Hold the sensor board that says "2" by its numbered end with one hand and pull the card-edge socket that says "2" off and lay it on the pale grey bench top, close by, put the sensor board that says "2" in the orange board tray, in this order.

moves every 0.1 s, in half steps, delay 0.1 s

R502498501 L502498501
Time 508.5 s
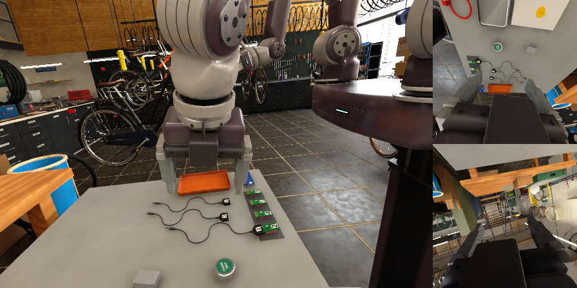C518 R496505407410529468531492405094e570424424 L496547324489594533401489498094e541436315

R504502500496502499500
R508506497493504495500 L504500501500502500500
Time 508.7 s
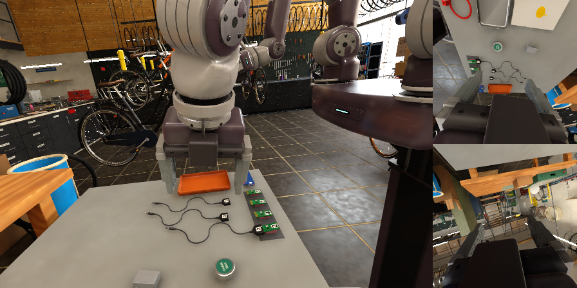C518 R496505407410529469530491405094e570424424 L496547324489594534401489498094e541436315

R513518490482508486500 L505506504500504500500
R521534480465514475466 L508512507502508501460
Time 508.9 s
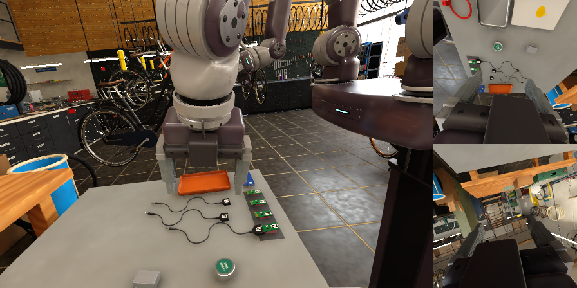C518 R497507406410531469527485405094e570424423 L496547324489594534401489499094e541436315

R528548474451520465500 L507518509502512501460
R532554470447526459500 L506520511502512501486
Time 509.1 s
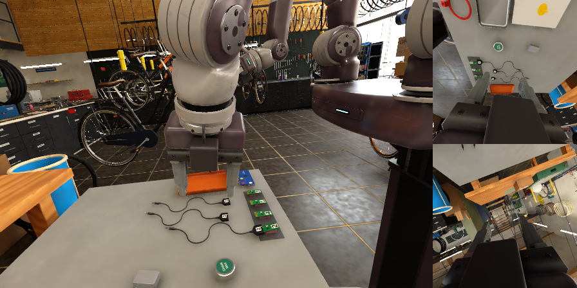C518 R499512403412536470518466408060e568425421 L497549325491593535401489503054e540438315

R534558468446528457500 L508520512502512501500
R534558468446532457500 L510520513502512501500
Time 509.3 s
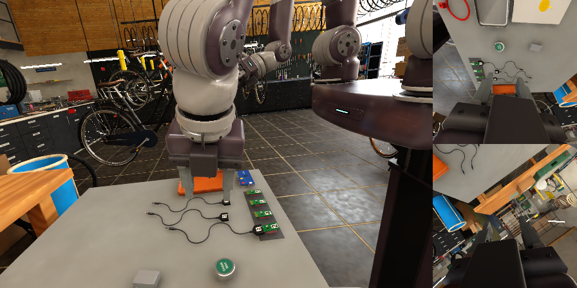C518 R502519400415544471501446416060e566426419 L497552326492593536401489507050e538440315

R534558468448534458500e492516471 L508520512502514501500e492508499
R534558468450536458500 L508520512502514501500e485514500
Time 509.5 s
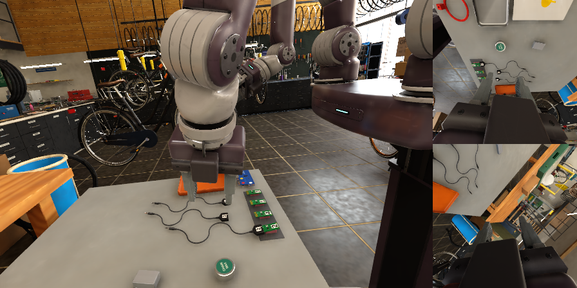C518 R506525396419551472482432428060e565428415 L498554328494593537401488512050e537441315

R536558469452538459500 L508520512502512501500
R534556468454542460500 L508520512502512501500
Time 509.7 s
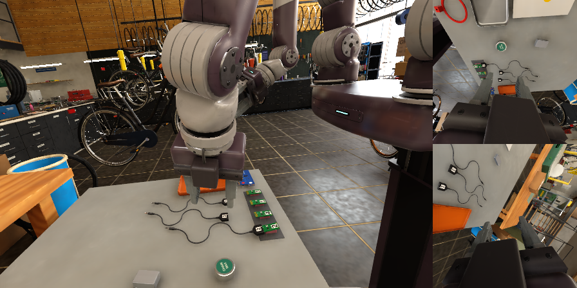C518 R509531393423558473462425445060e563430412 L498556329495593538402488517050e535443315

R532558468456544461500 L508522512502514501500
R534558468458546459500 L508520512502514501500
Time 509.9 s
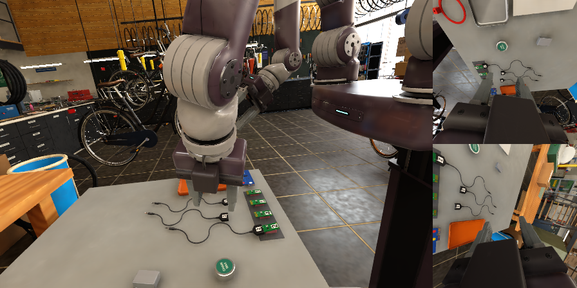C518 R512537390428565475444424465060e561432407 L499559330497592538403488522050e534445315

R535558471460546460500 L507520514502512501500
R536558469462548461500 L507520514502512501500
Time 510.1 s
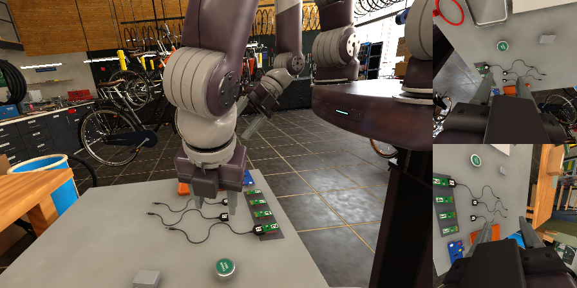C518 R516544386434571477430430487060e559434402 L500561331499592539404488526050e533447315

R534558468466552462500 L508520512502512501500
R533558470467554463500 L508520512502512501500
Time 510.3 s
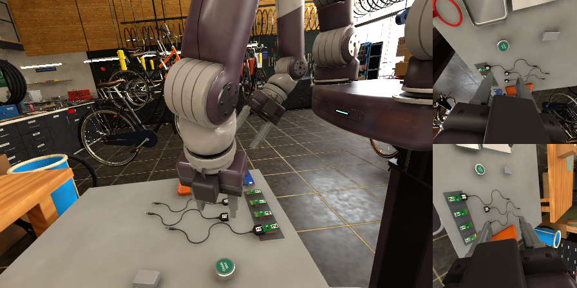C518 R519550383440577479421440510060e558437397 L500563332501592540406487530050e531449315

R533558470469554464500 L508520512501512503500
R533558470471556465500 L508520512501514503500
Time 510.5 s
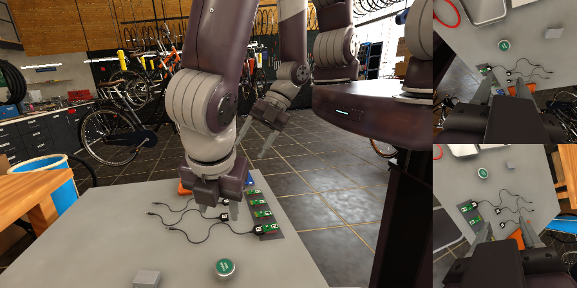C518 R522557380446582482418453533060e557441393 L501566334502591540407487535050e530451316

R533558470475558466500 L508520512502514501500
R535558471478560470500 L507520514502512501500
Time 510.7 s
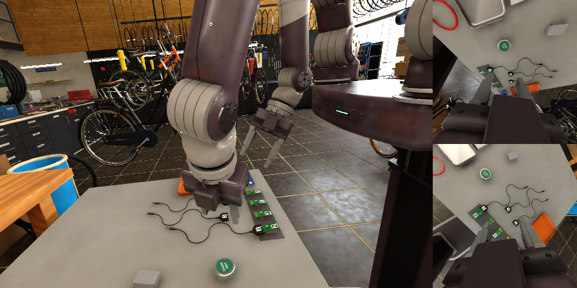C518 R525563376453587485422467554060e556444388 L502568335504591541409486539050e529453316

R534556468480560470500 L507520514504512501500
R534558468481562471500 L508518512504512501500
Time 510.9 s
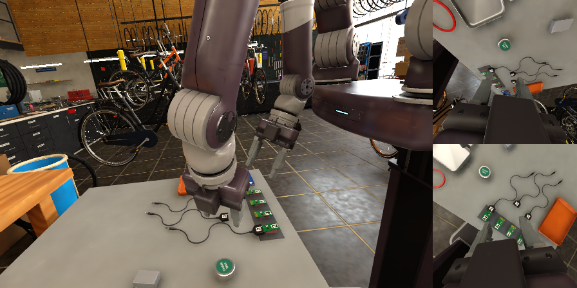C518 R529569373459591488434480572060e556449383 L502570336505591542411485543050e528455317

R533560470485562472500 L510520513502512501500
R533562472487564473500 L507520514502512501500
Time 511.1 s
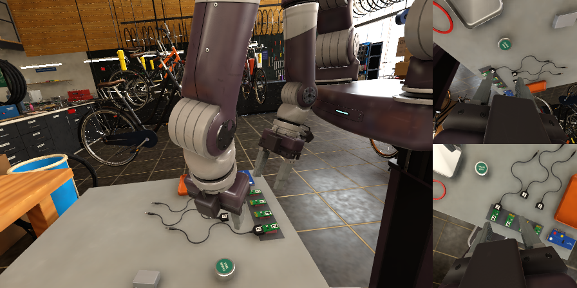C518 R532576370466594492451490587060e556453379 L503573337507590542413485547050e527457317

R526570472490562477500 L507520514504512501500
R520580476493556480500 L508520512504512501500
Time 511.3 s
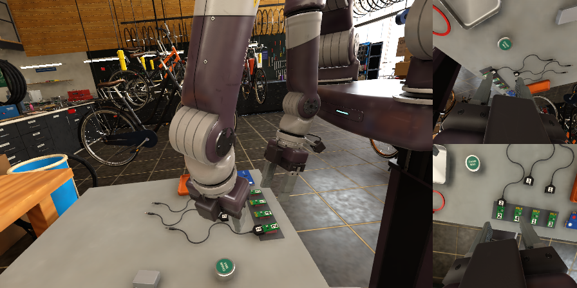C518 R535583366473596496472496596060e555460374 L504575339509590543415484551050e525459317

R512576481494540487500 L507518509502510501500
R504558491497522492500 L505514509502508501500
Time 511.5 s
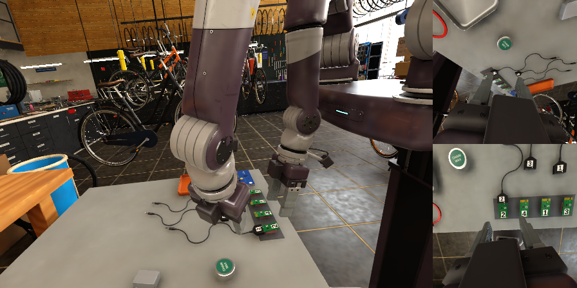C518 R536592364478597498488499599060e554468370 L504577339511589544417483554050e524461318

R499532497497508497500 L503506508
R500512500498502499500 L504502506499502502500
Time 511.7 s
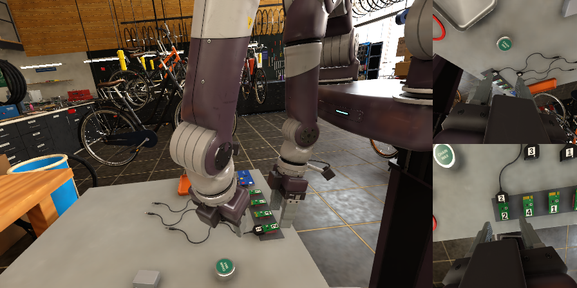C518 R536596364479598499492500600060e553472370 L504578340511589544418483555050e524462318

hold
hold
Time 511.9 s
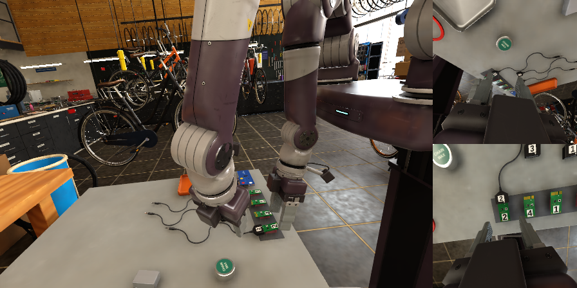C518 R536597364479598499492500600060e553472370 L504579340511589543419483556050e524462318

hold
L502498501
hold
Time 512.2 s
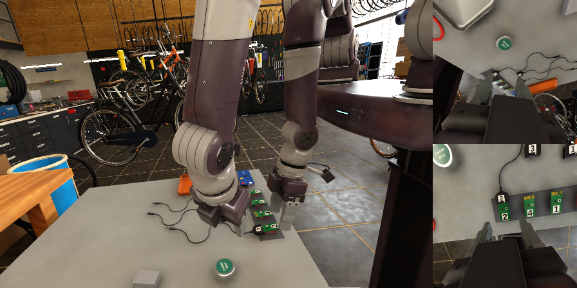C518 R536597363479598498492500600060e553472370 L504579340511589543419483556050e524462318

hold
R503498503 L505496504
hold
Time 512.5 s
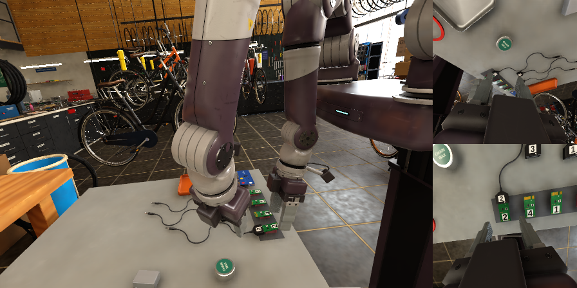C518 R536597363479598498492500600060e553472370 L504579340511589543419483556050e524462318

hold
R501498503
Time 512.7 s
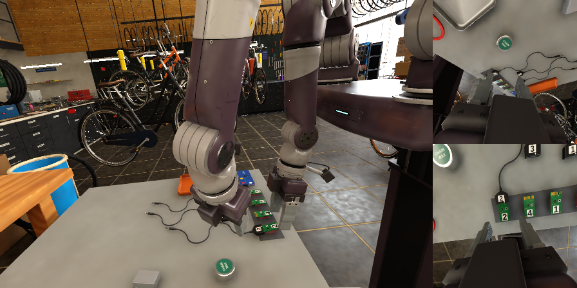C518 R536596364479598498492500600060e553472370 L505578340511589543419483556050e524462318

hold
R501498503500500500484
R499500502
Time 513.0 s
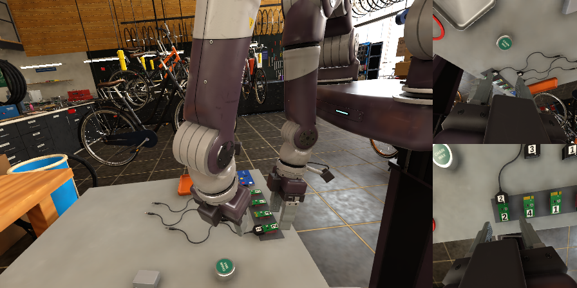C518 R536596364479598498492500600048e553472370 L505578340511589543419483556050e524462318

R495504502499500502500
R490512503499502502500
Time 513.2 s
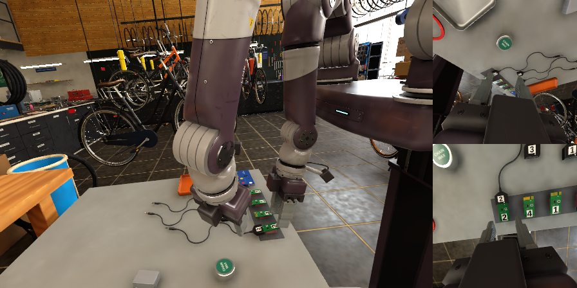C518 R535597364479598498492500600044e552472370 L505578340511589543419483556050e524462318

R490520503
R490524503
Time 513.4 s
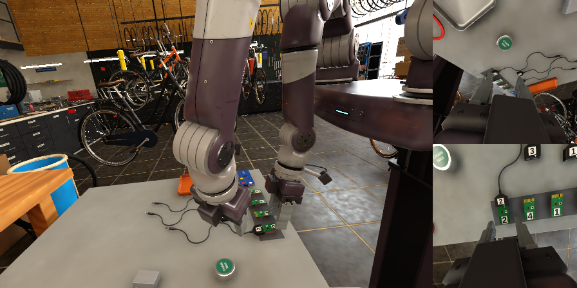C518 R534599364479598499493500600044e551475370 L505578340511589543419483556050e524462318

R493522501
R497514501
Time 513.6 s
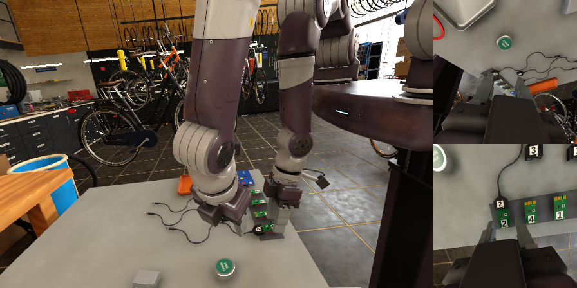C518 R533602364479598499493500600044e550477370 L505578340511589543419483556050e524462318

R502508501
R502502501499500502500
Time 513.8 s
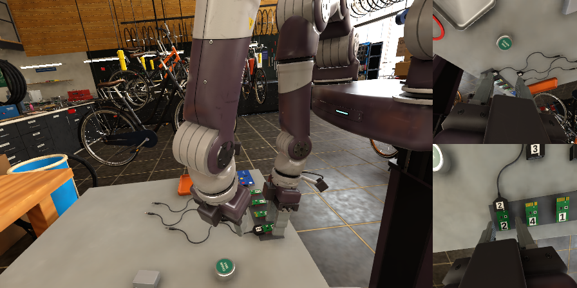C518 R533603364479598499493500600044e550478370 L505578340511589543419483556050e524462318

hold
hold
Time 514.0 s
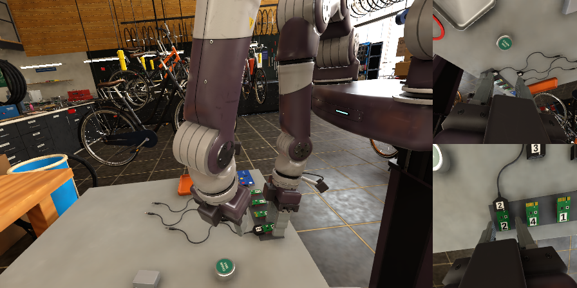C518 R533603364478598498493500600044e550478370 L505578340511589543419483556050e524462318

R502498501500500500469
hold
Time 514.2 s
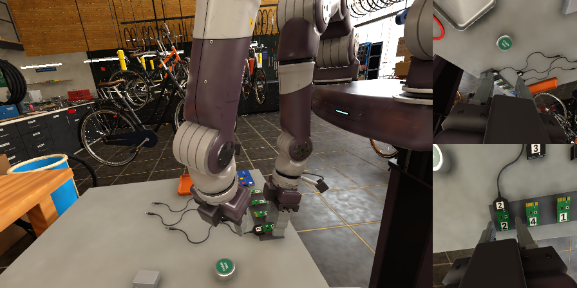C518 R533603364478598498493500600029e550478370 L505578340511589543419483556050e524462318

hold
hold
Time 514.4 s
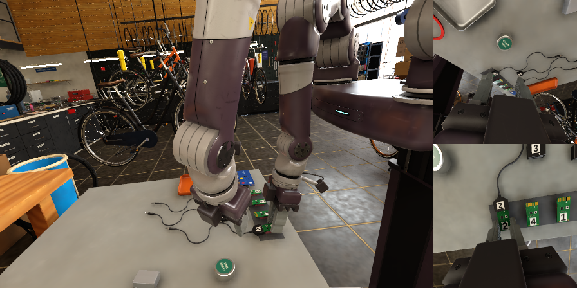C518 R533603364478598499493500600023e550478370 L505578340511589543419483556050e524462318

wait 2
R501492503
R501484503
R500474500
